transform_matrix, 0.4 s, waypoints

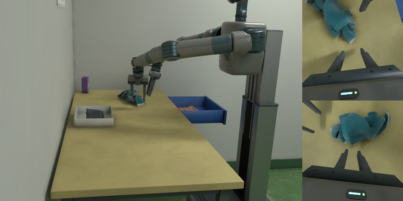R 516 -393 188, 25 2 -97, 5 -100 -1, 38. L 609 -228 188, -6 -24 -97, -98 22 1, 64. Base. Camera 875 1852 708, -16 -96 -24, -99 16 4
right matrix: 0.968 0.045 0.245 0.516 0.041 -0.999 0.021 -0.393 0.246 -0.010 -0.969 0.188; gripper: 0.038
left matrix: -0.209 -0.976 -0.059 0.609 -0.947 0.217 -0.239 -0.228 0.246 0.007 -0.969 0.188; gripper: 0.064
base: 0.000 0.000 0.000

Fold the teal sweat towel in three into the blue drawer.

right matrix: 0.963 0.090 0.255 0.526 0.087 -0.996 0.023 -0.385 0.256 0.000 -0.967 0.188
left matrix: -0.198 -0.979 -0.052 0.610 -0.946 0.205 -0.250 -0.239 0.256 0.000 -0.967 0.185
